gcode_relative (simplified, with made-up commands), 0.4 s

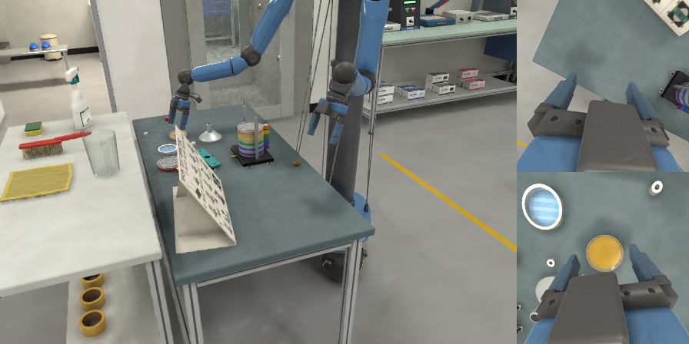R 570 -498 64, 35 -4 -94, -12 -99 0, 94. L 548 318 225, 43 -6 -90, -14 -99 0, 93. Base. Camera 1662 1077 822, -63 -61 -48, -68 73 -2

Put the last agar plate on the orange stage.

T1 G91 G1 X1.1 Y0.0 Z-17.0
